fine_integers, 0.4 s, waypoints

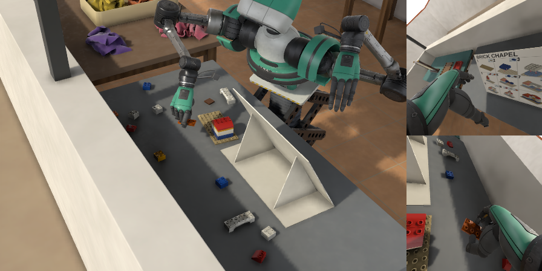R 566 -52 79, 1 -1 -100, 87 49 0, 16, tips 17 25 107, 17 67 107, 6 45 63, -10 42 56, -22 42 51. L 390 423 338, 0 0 -100, -91 -42 0, 96, tips 15 12 123, 21 -106 124, 4 -106 125, -13 -107 122, -28 -104 102. Base. Camera 1584 971 1189, -57 -53 -63, -68 73 0
56606,-5167,7942,15871,26993,-89,1600,1685,2510,10682,1724,6721,10738,622,4498,6292,-983,4227,5605,-2210,4210,5055,39011,42266,33764,-26477,16892,14,9600,1506,1199,12309,2111,-10566,12423,397,-10620,12530,-1254,-10690,12154,-2813,-10440,10220,0,0,0

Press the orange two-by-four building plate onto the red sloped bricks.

47827,935,9972,9181,30038,-114,101,1758,3674,10216,1927,5522,10215,623,4501,6284,-992,4243,5587,-2180,4212,5049,38998,42280,33738,-26477,16892,13,9600,1502,1196,12309,2112,-10564,12424,397,-10617,12530,-1257,-10692,12153,-2815,-10438,10221,-5,-9,-1
